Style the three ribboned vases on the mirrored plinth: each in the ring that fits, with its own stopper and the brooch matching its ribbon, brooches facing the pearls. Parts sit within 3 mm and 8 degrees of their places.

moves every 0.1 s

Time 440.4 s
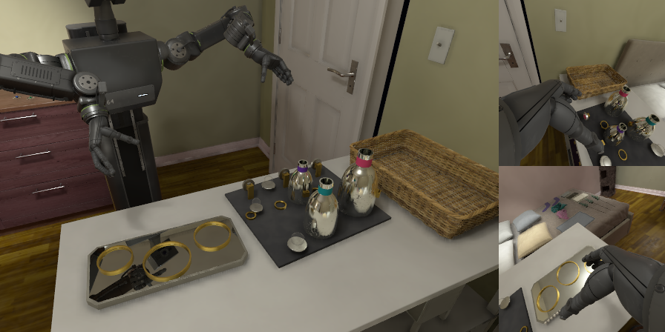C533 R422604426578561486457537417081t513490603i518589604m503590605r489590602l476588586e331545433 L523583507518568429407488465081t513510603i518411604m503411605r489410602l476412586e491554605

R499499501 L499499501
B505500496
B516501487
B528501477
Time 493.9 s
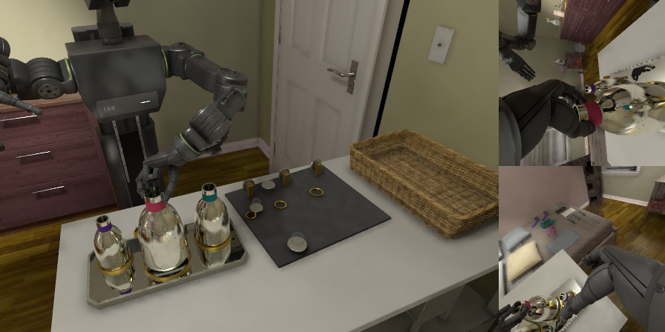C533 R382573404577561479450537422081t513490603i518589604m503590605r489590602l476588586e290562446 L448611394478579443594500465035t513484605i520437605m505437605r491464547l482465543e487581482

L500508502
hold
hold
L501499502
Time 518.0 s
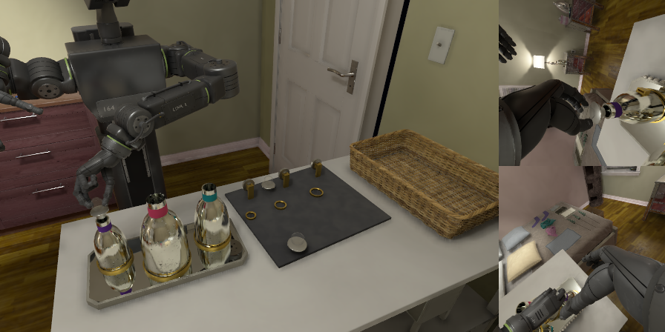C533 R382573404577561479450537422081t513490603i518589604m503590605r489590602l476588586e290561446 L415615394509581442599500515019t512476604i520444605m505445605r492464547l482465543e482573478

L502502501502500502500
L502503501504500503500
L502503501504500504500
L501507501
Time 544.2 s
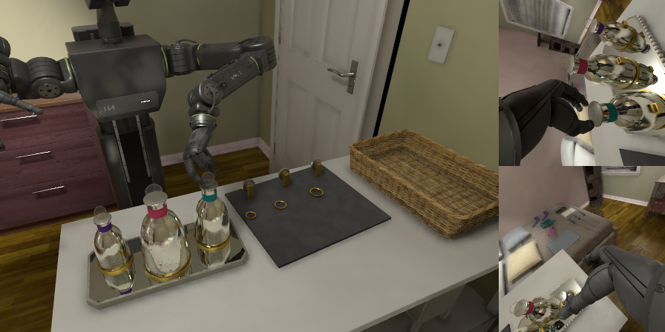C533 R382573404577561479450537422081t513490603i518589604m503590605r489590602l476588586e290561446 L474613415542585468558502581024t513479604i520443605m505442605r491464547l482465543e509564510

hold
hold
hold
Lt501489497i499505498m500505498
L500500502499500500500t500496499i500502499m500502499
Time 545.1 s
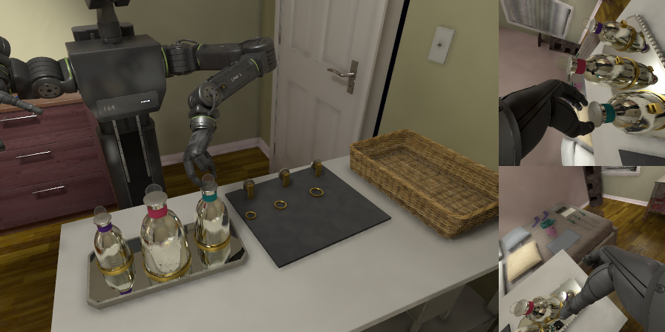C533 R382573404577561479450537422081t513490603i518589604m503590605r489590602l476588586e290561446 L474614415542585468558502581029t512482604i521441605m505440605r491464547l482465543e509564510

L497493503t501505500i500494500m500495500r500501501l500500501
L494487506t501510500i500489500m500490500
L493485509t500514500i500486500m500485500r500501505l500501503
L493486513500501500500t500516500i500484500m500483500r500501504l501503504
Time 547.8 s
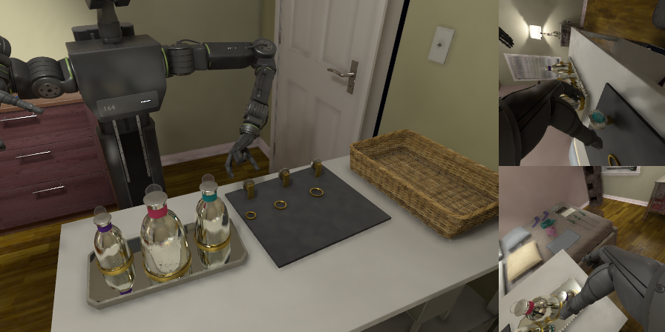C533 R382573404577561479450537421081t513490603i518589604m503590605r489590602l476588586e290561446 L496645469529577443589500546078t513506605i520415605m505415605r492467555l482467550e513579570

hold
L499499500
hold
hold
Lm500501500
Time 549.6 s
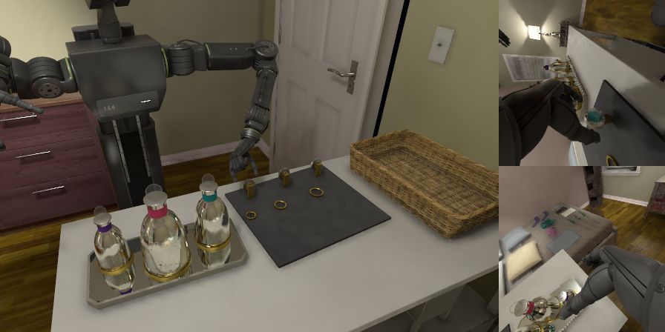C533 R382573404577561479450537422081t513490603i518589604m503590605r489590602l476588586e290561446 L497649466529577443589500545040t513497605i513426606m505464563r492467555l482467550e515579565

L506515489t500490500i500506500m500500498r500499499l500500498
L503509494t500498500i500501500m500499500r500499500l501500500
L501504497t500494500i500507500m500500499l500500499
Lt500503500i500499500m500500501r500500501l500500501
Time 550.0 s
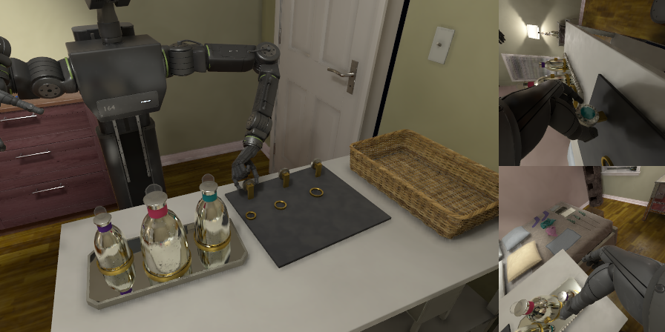C533 R382573404577561479450537422081t513490603i518589604m503590605r489590602l476588586e290561446 L499653463529577443589500545033t513491605i513429606m505463562r492466555l482467550e516581560

hold
hold
hold
Lt500498500
Lt500492500i500506500
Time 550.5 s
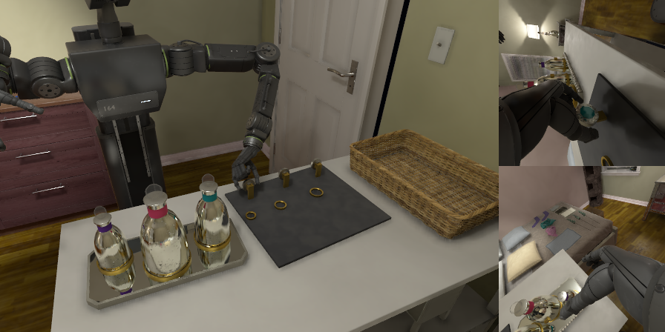C533 R382573404577561479450537422081t513490603i518589604m503590605r489590602l476588586e290561446 L499653462529577443589500545036t513494605i513428606m505463562r492466556l482467550e516581560

Lt500489500i500509500
Lt500491500i500509500
Lt500502500i500504500
Lt500500499i500504499
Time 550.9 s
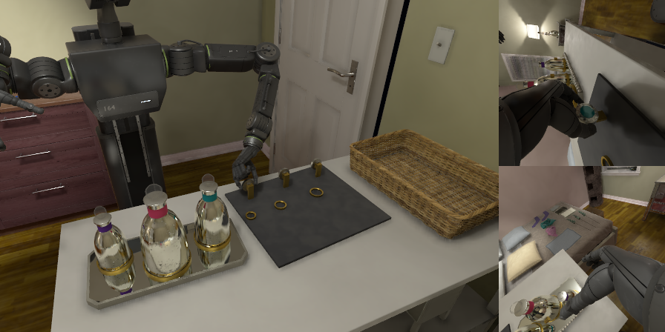C533 R382573404577561479450537421081t513490603i518589604m503590605r489590602l476588586e290561446 L499653462529577443589500545025t513487605i513435606m505463562r492466556l482467550e516581560

Lt500494499i500508498m500500499r500500499l501500499
Lt501488498i501511498m500500497r500500497l501500498
Lt501486498i501511498
L499496501t501486498i501512498m500500497l500500498
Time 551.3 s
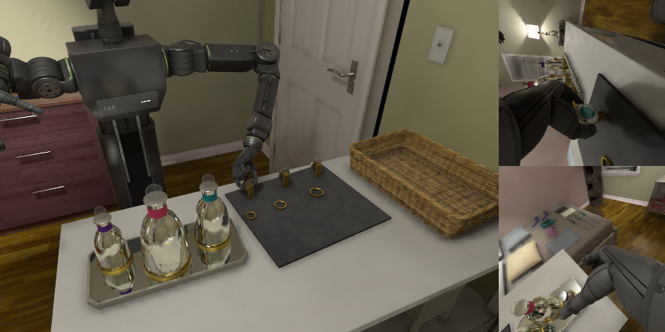C533 R382573404577561479450537422081t513490603i518589604m503590605r489590602l476588586e290561446 L499653462529577443589500545024t513487604i513437605m505463560r492466553l482467548e516581560

L499492501m500500497r500500498l500500498
L500487501r500500498
L500484501t500487498m500500497r500500498l501500498
L500484501
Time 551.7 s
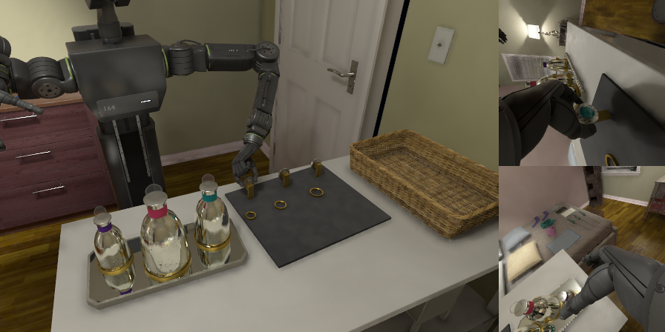C533 R382573404577561479450537421081t513490603i518589604m503590605r489590602l476588586e290561446 L499650462529577443589500545024t513487604i512437605m505463557r492466551l482467546e516580561

L499486501m500500498r500500498l500500498
L499491500m500500498r500500498
hold
hold
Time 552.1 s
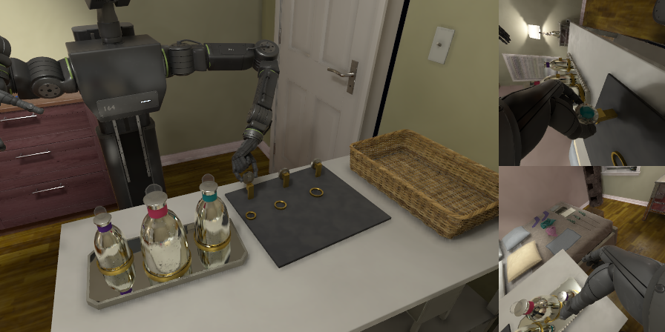C533 R382573404577561479450537422081t513490603i518589604m503590605r489590602l476588586e290561446 L499646462529577443589500545024t513487604i512437605m505463554r492466549l482467544e516579563

Lm500499499r500499499l500499499
hold
hold
L498493500
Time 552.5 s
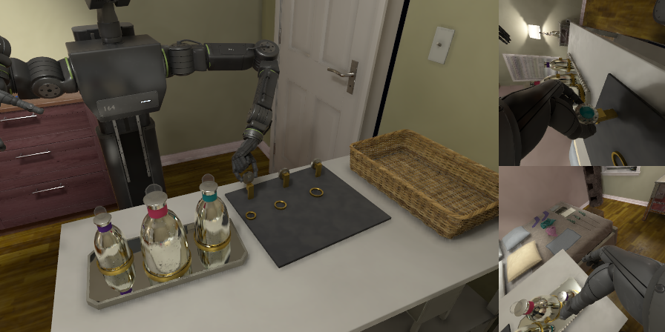C533 R382573404577561479450537421081t513490603i518589604m503590605r489590602l476588586e290561446 L499646462529577443589500545024t513487604i512437605m505462553r492465548l482466544e516579563

L495486499r499499499l500499499
L488475495500501500500
L479467490501503500500
L469463482501504501500
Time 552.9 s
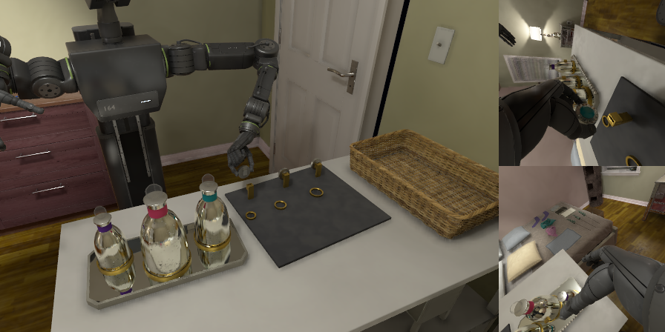C533 R382573404577561479450537421081t513490603i518589604m503590605r489590602l476588586e290561446 L495638460528577443590499544024t513487604i512437605m505462553r491465547l482465543e516578563

Re500500500 L462464475501504501500e506484469
L457471468501505501500
L455480463501505500500
L456493462501505501500
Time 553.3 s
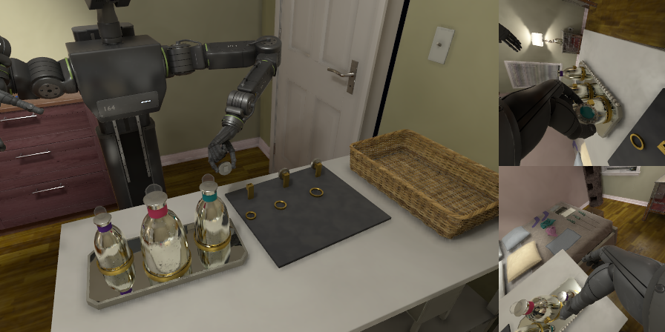C533 R382573404577561479450537422081t513490603i518589604m503590605r489590602l476588586e290561446 L480629449525578443592499539024t513487604i512437605m505462553r491465547l482465543e518572550

L460503462501504501500
L468509467501504501500
L475512472
L484512479500502501500
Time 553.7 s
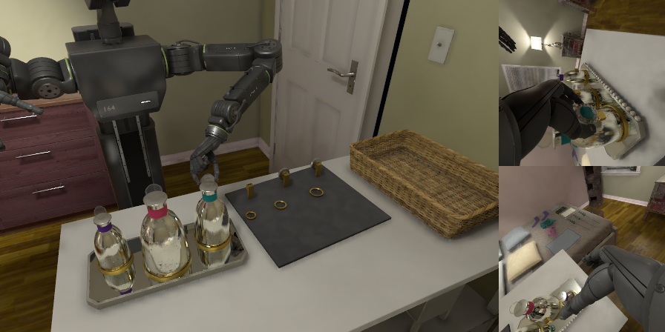C533 R382573404577561479450537422081t513490603i518589604m503590605r489590602l476588586e290561446 L469632437522579443594499535024t513487604i512437605m505462553r491465547l482465543e517571531

L490511485
L497510490
L500508493
L501506496
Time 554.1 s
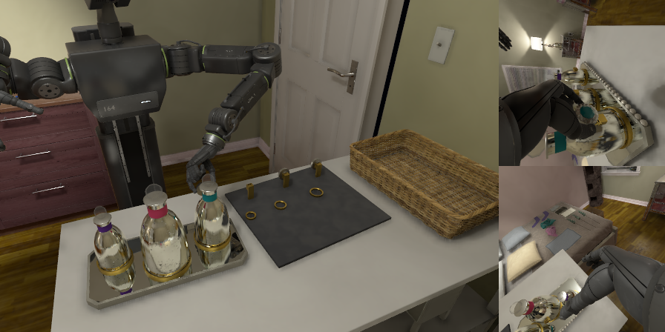C533 R382573404577561479450537422081t513490603i518589604m503590605r489590602l476588586e290561446 L468635433521579443594500534024t513487604i512437605m505462553r491465547l482465543e516573525

L501503498
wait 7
L500500502
hold
hold
L500499501
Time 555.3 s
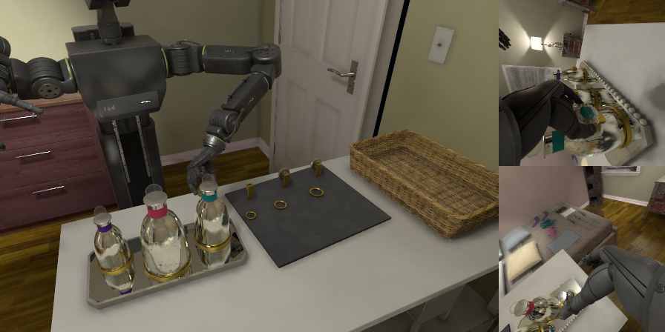C533 R382573404577561479450537422081t513490603i518589604m503590605r489590602l476588586e290561446 L468636433521579443594500534024t513487604i512437605m505462553r491465547l482465543e516573525

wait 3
L500503499500501499500
L501507496501501499500e497499490
L502511493502501500500e496498486
L502512491502500500500
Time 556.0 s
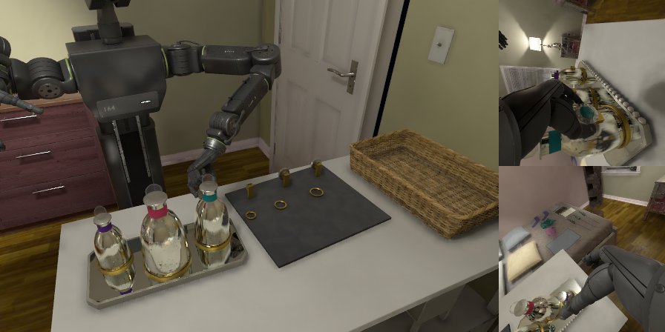C533 R382573404577561479450537422081t513490603i518589604m503590605r489590602l476588586e290561446 L469638431521580443594499533024t513487604i512437605m505462553r491465547l482465543e515573522

L502511492
L501509494
L500508497
L499509499500500500500
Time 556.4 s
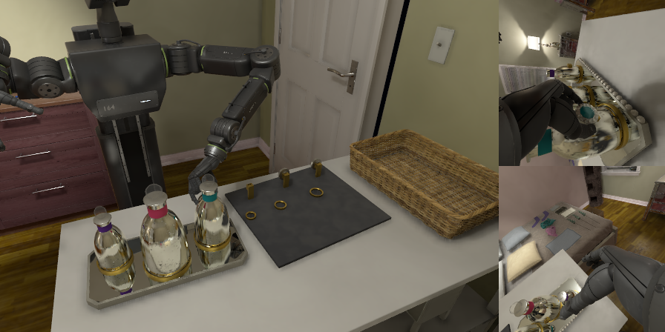C533 R382573404577561479450537422081t513490603i518589604m503590605r489590602l476588586e290561446 L469642429521580444594499533024t513487604i512437605m505462553r491465547l482465543e514574519

L499509500
L499508500
L499506501
hold
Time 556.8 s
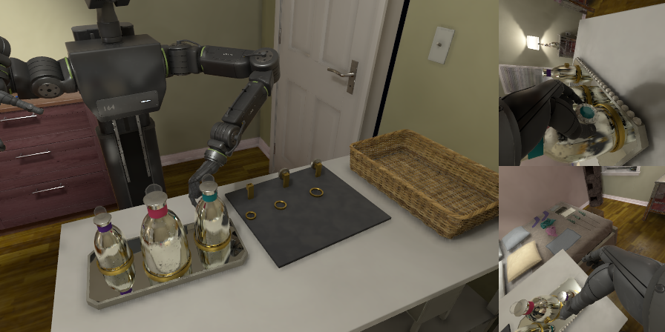C533 R382573404577561479450537422081t513490603i518589604m503590605r489590602l476588586e290561446 L469645428521581445594499533024t513487604i512437605m505462553r491465547l482465543e514576518

hold
hold
L499500501t499490499i501509499
L499500501499500500500t500497500i501503500
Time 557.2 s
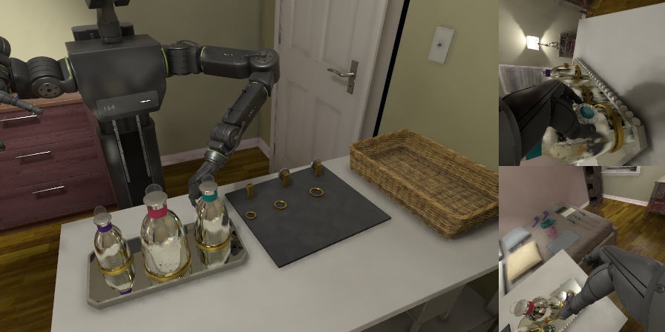C533 R382573404577561479450537422081t513490603i518589604m503590605r489590602l476588586e290561446 L469645428521581444594499533025t512487604i512437605m505462553r491465547l482465543e514576518

Lt500501500i500499500
Lt501501500i500499500
Lt501502500i500498500
L499498502t500502500i500498500
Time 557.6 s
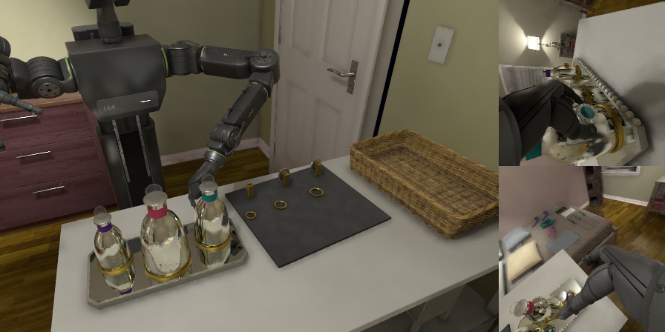C533 R382573404577561479450537422081t513490603i518589604m503590605r489590602l476588586e290561446 L469645428521580444594499533028t513489605i513435606m505462553r491465547l482465543e514576518

L498493505t500505500i500494500m500500501r500500501l500500501
L497488509501500500500t500510500i500489500m500501505r500501504
L497484513t500514500i500485500m500500505r500501503l501502504
L500483517t500513500i500486500m500500505r500501505l501503504
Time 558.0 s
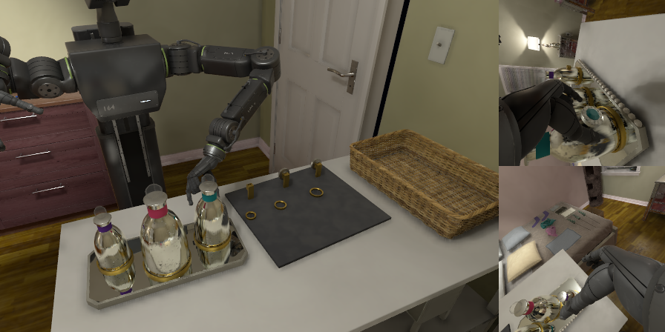C533 R382573404577561479450537422081t513490603i518589604m503590605r489590602l476588586e290561446 L468641431521581445594499533047t513501605i513421606m505463558r491466551l482466545e515575520

L506480525500499500500m500500505l501501504
L514477534r500500504l500500503
L523476544499498500500r500500502
L529476550499497500500
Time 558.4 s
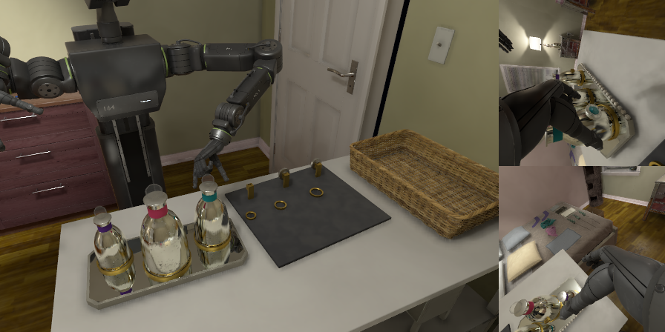C533 R382573404577561480450537421081t513490603i518589604m503590605r489590602l476588586e290561446 L474634443522580444594499535055t513507604i513415605m505463562r491466555l482467549e517572533

L534481554499497500500r500500501l500500501
L538488554499497500500
L543499551499497500500
L548507547498497500500
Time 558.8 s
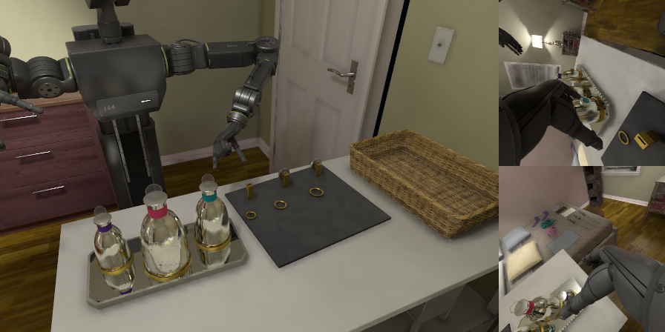C533 R382573404577561479450537421081t513490603i518589604m503590605r489590602l476588586e290561446 L487630460524579444592499539055t513507604i513415605m505463562r491466556l482467550e517575559

L552514543498497499500
L554518540499496499500
L556520537499496499500
L556520535499496499500e486508527
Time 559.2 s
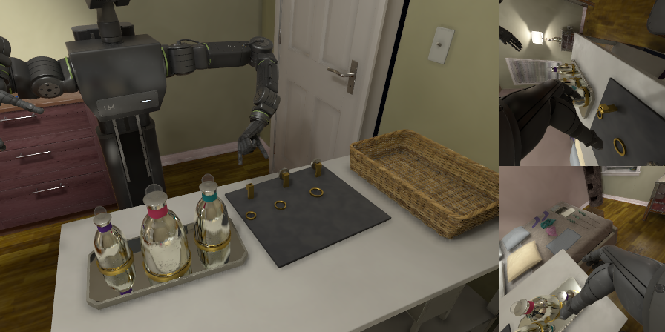C533 R382573404577561479450537421081t513490603i518589604m503590605r489590602l476588586e290561446 L506636474527578443591500542055t513507604i513415605m505463562r491466556l482467550e511578576

L552519532499497499500e489507520
L547517528499497499500e492506513
L539515522e495504507
L531512517499498499500e499502502
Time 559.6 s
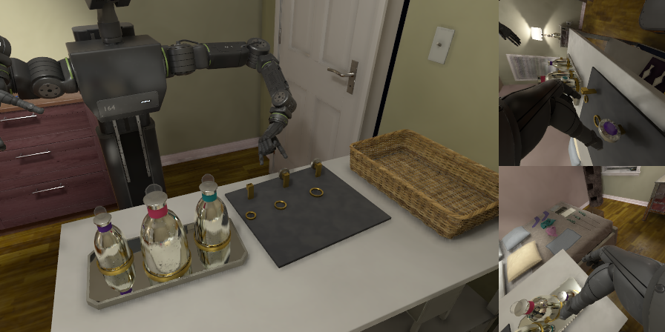C533 R382573404577561479450537421081t513490603i518589604m503590605r489590602l476588586e290561446 L522642483529577443589500545055t513507604i513415605m505463562r491466556l482467550e508581581

L520510509
L511507503
L505505500
hold
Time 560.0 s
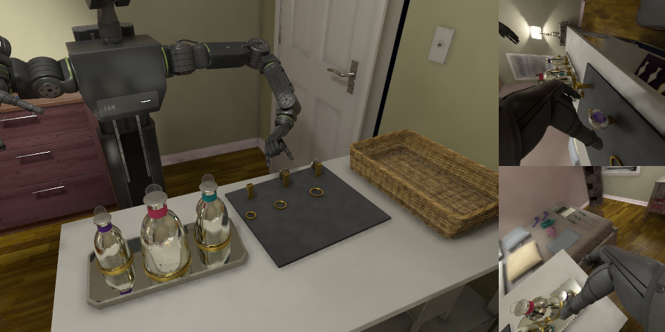C533 R382573404577561479450537422081t513490603i518589604m503590605r489590602l476588586e290561446 L526645484529576443589500546055t513507604i513415605m505463562r491466556l482467550e509581580

hold
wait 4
L498499500
hold
hold
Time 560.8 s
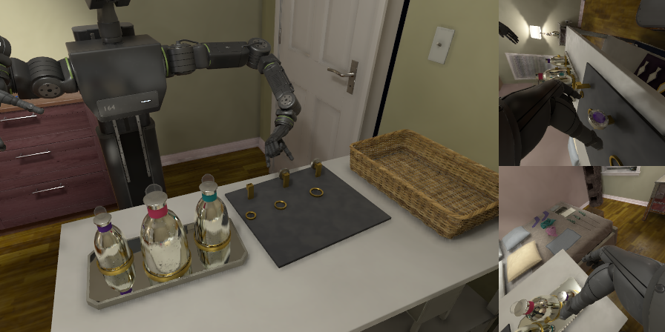C533 R382573404577561479450537422081t513490603i518589604m503590605r489590602l476588586e290561446 L526645484530576443589500546055t513507604i513415605m505463562r491466556l482467550e509581580

hold
L501505497500499501500t500497500i500503500
L503510494t500492500i500509500
L506516490t500492501i500508501
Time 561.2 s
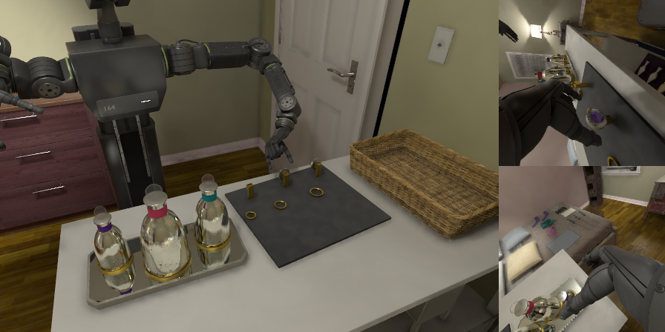C533 R382573404577561479450537421081t513490603i518589604m503590605r489590602l476588586e290561446 L527647482529577443589501546046t513501605i513422605m505463562r491466556l482467550e510580578

L506518488i500505501r500500499
L506516489t500500499i500501500r501500500
L504512491t500499499i500501499
Lt500498499
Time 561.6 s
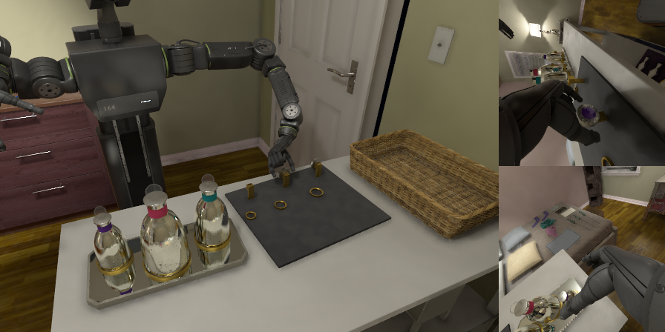C533 R382573404577561479450537422081t513490603i518589604m503590605r489590602l476588586e290561446 L529652479529577443589501546042t513498604i513425605m505463562r492466555l482467550e513579571

Lt500499500i500499500
Lt500493500i500506500r499500499
Lt500498500i500502500r499500500
Lt500496500i500503500
Lt500501500i500499500
Lt500496500i500506500
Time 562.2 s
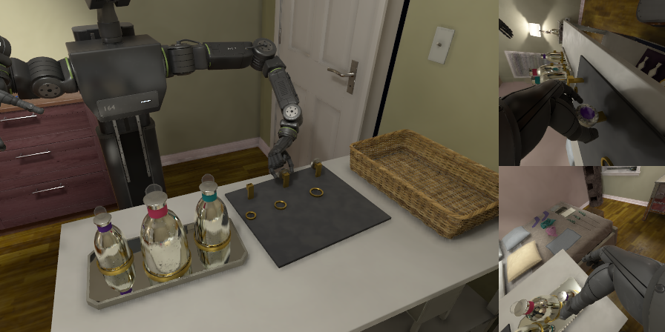C533 R382573404577561479450537421081t513490603i518589604m503590605r489590602l476588586e290561446 L529653478529577443589501546035t513493604i513428605m505463562r491466555l482467550e513579570

Lt500490500i500511500
Lt500499500i500502500
Lt500494499i500505499m500500499r500500499l501500499
Lt500489499i501510499m500500497r500500497l501500498
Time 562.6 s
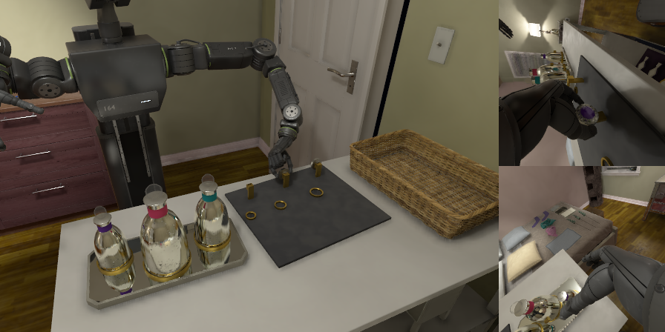C533 R382573404577561479450537421081t513490603i518589604m503590605r489590602l476588586e290561446 L529653478529577443589501546027t513488604i513434605m505463562r491466555l482467550e513579570

Lt500486498i501512498
Lm500500497l501500498
Lt501487498i501512498m500500497r500500498l500500498
L499498500r500500498
L499494500m500500497r500500498l500500498
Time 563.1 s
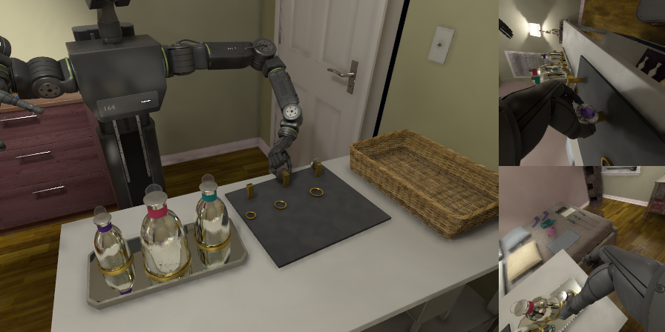C533 R382573404577561479450537421081t513490603i518589604m503590605r489590602l476588586e290561446 L529653478529577443589501546023t513485604i513437605m505463557r492466552l482467547e513579570

L500490500r500500498
L499485501
L499484501m500500498r500499498l500499498
L499484501
